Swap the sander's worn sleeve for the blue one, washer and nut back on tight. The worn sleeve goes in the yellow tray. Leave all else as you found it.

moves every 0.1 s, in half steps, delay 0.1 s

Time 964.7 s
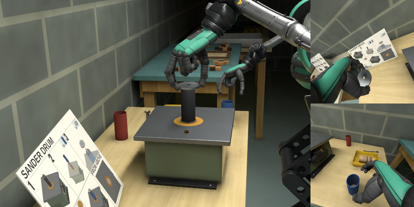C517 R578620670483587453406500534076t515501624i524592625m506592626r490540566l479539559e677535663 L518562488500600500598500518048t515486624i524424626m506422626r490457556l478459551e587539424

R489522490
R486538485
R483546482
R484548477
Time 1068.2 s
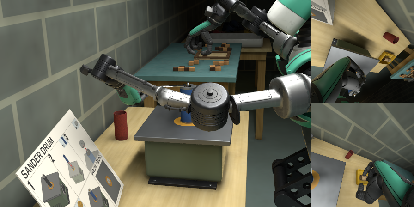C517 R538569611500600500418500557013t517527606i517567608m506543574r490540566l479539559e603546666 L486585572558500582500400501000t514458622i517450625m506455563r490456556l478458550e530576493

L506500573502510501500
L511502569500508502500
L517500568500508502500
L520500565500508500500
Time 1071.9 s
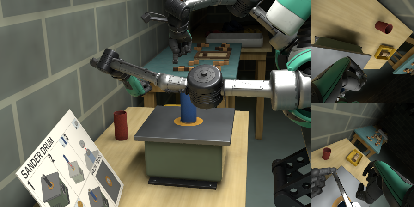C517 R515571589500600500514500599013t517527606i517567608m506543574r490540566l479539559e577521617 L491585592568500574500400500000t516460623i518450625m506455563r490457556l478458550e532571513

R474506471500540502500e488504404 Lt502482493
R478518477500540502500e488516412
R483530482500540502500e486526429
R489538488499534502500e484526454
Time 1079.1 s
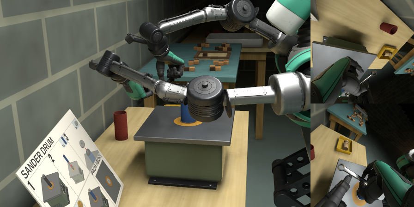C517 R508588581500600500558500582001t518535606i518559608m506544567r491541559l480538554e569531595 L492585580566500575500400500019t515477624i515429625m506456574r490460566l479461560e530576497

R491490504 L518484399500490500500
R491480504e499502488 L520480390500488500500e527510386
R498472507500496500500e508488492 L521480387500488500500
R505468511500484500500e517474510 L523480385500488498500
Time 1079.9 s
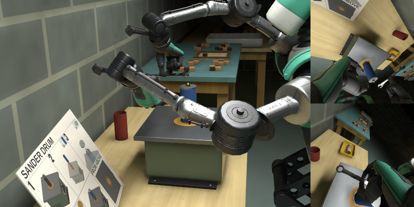C517 R508581584500600500547500588001t517535607i519557607m506544567r491541559l480538554e571527599 L499578539553501585500400501019t515477624i515429625m506456574r490460566l479461560e543580455

L521478386502488500500
L521480386500488500500
L521480386500486500500
L519480388500486500500
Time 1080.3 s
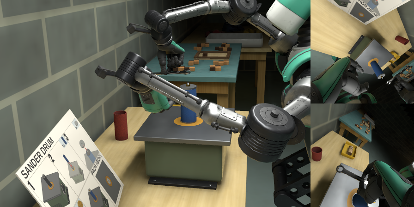C517 R508580584500600500543500590001t517535607i519557607m506544567r491541559l480538554e572526601 L503574516544500590500400500019t515477624i515429625m506456574r490460566l479461560e555577440

L521480394500488500500
L519482403500490500500
L516486422500492500500
L509490446500494500500
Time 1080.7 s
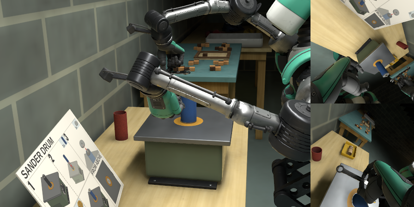C517 R508580584500600500543500590001t517535607i519557607m506544567r491541559l480538554e572526601 L506570495535500593500400500019t515477624i515429625m506456574r490460566l479461560e568572431

L507494469
L503496487
hold
hold
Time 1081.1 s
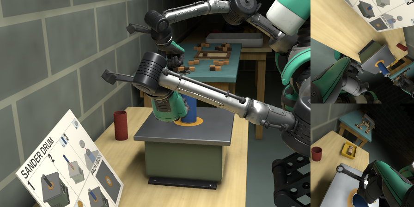C517 R508580585500600500543500590001t517535607i519557607m506544567r491541559l480538554e572526601 L508569487533500594500400500019t515477624i515429625m506456574r490460566l479461560e572570429

hold
R502498508500494500500
R505496519500488500500e507490529
R507494537500478500500e515484552
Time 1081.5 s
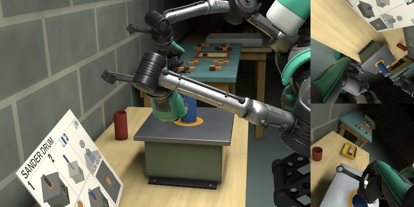C517 R508580585500600500541500591001t517535607i519557607m506544567r491541559l480538554e572526601 L508569487533500594500400500019t515477624i515429625m506456574r490460566l479461560e572570429

R511492553500468500500
R513492561500462500500
R515490562500458500500e538476579
R516490562500458500500e536488586
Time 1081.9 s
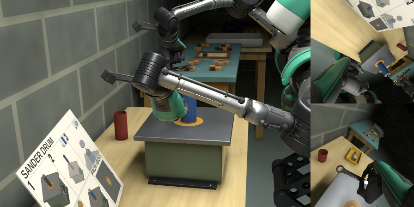C517 R511579596500600500520500598001t517535607i519557607m506544567r491541559l480538554e577521613 L508569487533500594500400500019t515477624i515429625m506456574r490460566l479461560e572571429

R514492565500458500500
R510494565500460500500
R508498566500460498500
R507500568500460498500
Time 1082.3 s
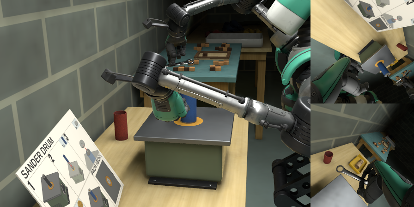C517 R513577609499600500490500600001t517535607i519557607m506544567r491541559l480538554e585519629 L508569487533500594500400500019t515477624i515429625m506456574r490460566l479461560e572571429

R505504571500458500500e541524582
R502506574500460500500e540536585
R498512575500460500500e538550585
R495516578500460500500e540554579
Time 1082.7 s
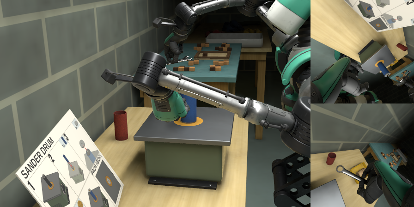C517 R514578623500600500463500593001t517535607i519557607m506544567r491541559l480538554e593523645 L508569487533500594500400500019t515477624i515429625m506456574r490460566l479461560e572571429

R493518580500458500500e544562576
R494520582500458500500
R494520582500460500500
R493520580500460502500
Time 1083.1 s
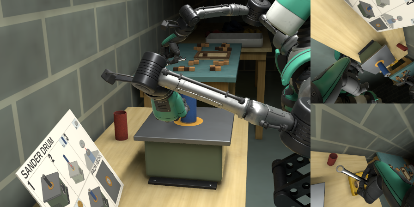C517 R512582639500600500437501578001t517535607i519557607m506544567r491541559l480538554e602535660 L508569487533500594500400500019t515477624i515429625m506456574r490460566l479461560e572571429

R491520581500458502500
R492522582500458500500
R490524585500460500500
R488530585500460500500e532534521
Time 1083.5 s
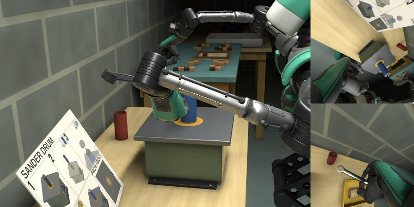C517 R510586656500600500418500557001t517535607i519557607m506544567r491541559l480538554e611544669 L508569487533500594500400500019t515477624i515429625m506456574r490460566l479461560e572571429

R486536584500460500500e522530515
R484544584500462500500e513528511
R481550581500466502500
R480554577500470502500
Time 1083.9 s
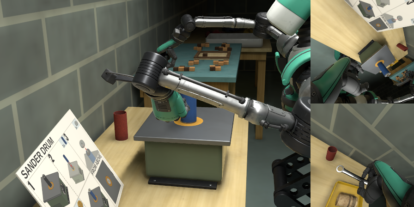C517 R507594673501600500406501533001t517535607i519557607m506544567r491541559l480538554e615551672 L508569487533500594500400500019t515477624i515429625m506456574r490460566l479461560e572571429

R479560573500474500500
R478562569500476500500
R477562565500478502500
R482556558500480502500
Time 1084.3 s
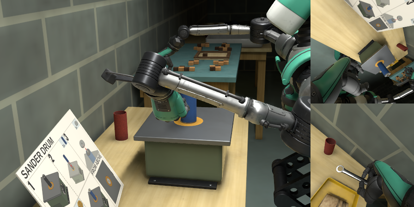C517 R503606688501600500401501515001t517535607i519557607m506544567r491541559l480538554e611556672 L508569487533500594500400500019t515477624i515429625m506456574r490460566l479461560e572570429

R483546548500484502500
R487532532500488502500
R493520520500494500500
R496508509
